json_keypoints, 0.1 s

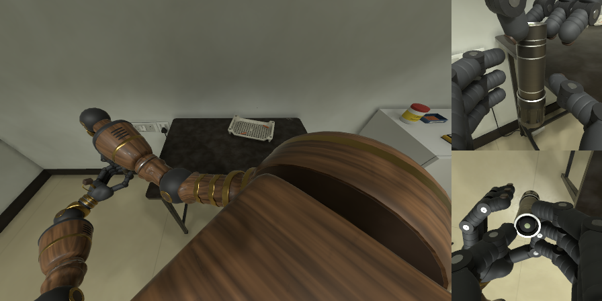R 714 -34 143, 13 9 -99, -54 -83 -15, 21, tips 0 -19 145, 23 14 145, 0 20 147, -23 15 145. L 722 -21 86, 31 -95 -2, -94 -30 -15, 43, tips 0 31 145, 23 -30 147, 0 -29 147, -23 -29 147. Camera 106 -56 671, 47 -48 -74, -71 -70 0
{"right": {"points": [697.9, -44.5, 261.4, 725.0, -16.5, 146.1, 703.0, -50.6, 140.0], "thumb": [0.0, -18.7, 145.0], "index": [23.0, 13.9, 145.3], "middle": [0.0, 20.0, 146.9], "ring": [-23.0, 14.5, 145.4]}, "left": {"points": [685.1, 93.2, 87.8, 692.3, -30.5, 81.1, 751.5, -11.5, 90.6], "thumb": [0.0, 31.3, 144.7], "index": [23.0, -29.7, 146.9], "middle": [0.0, -29.2, 146.9], "ring": [-23.0, -29.4, 146.8]}}

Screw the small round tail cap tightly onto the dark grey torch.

{"right": {"points": [698.3, -44.7, 261.7, 721.5, -22.7, 145.3, 707.4, -44.6, 141.3], "thumb": [0.0, -15.5, 143.8], "index": [23.0, 15.0, 145.8], "middle": [0.0, 13.3, 145.2], "ring": [-23.0, 16.0, 146.3]}, "left": {"points": [683.4, 98.9, 87.0, 690.2, -24.9, 80.2, 750.2, -5.7, 89.8], "thumb": [0.0, 31.5, 145.4], "index": [23.0, -30.2, 146.9], "middle": [0.0, -29.8, 146.8], "ring": [-23.0, -29.9, 146.7]}}
